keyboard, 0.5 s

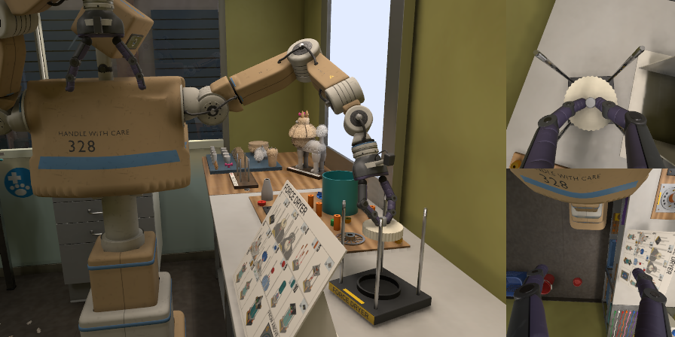R -314 54 931, 0 100 0, 99 0 17, 126, tips 0 -74 146, 0 74 147. L 290 369 926, 18 90 -39, -90 0 -43, 10, tips 0 13 146, 0 -13 146. Base. Camera 576, 0 26 97, 100 2 0

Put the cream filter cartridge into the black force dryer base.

L> f103 x10 thumb 0 -6 -3 index 0 11 -7
